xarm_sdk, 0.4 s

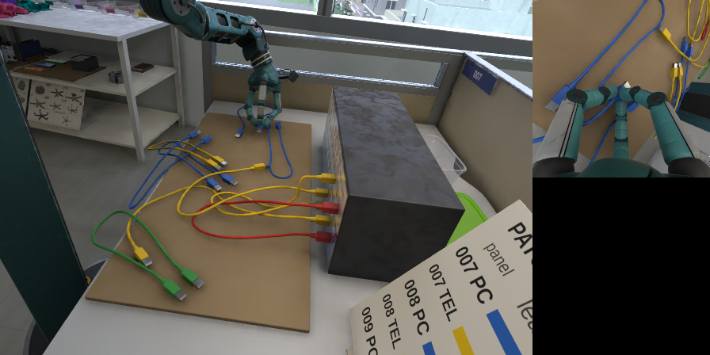R 452 -14 47, -38 -45 -81, -92 28 28, 8, tips 0 -15 151, 5 3 149, -13 8 151. Base. Camera -55 -687 442, 52 64 -57, 81 -59 7
arm.set_servo_cartesian([452.0, -14.1, 47.0, 160.6, -31.1, -96.4])
arm.set_gripper_position(44)
arm.move_thumb(0.0, -15.3, 151.2)
arm.move_index(4.9, 2.8, 149.4)
arm.move_middle(-13.3, 7.7, 151.0)
base.move(0.0, 0.0, 0.0)

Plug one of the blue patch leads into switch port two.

arm.set_servo_cartesian([454.3, -14.3, 91.3, 160.6, -31.1, -96.9])
arm.set_gripper_position(0)
arm.move_thumb(0.0, -8.4, 148.2)
arm.move_index(3.9, 2.1, 148.8)
arm.move_middle(-4.8, 0.7, 146.1)
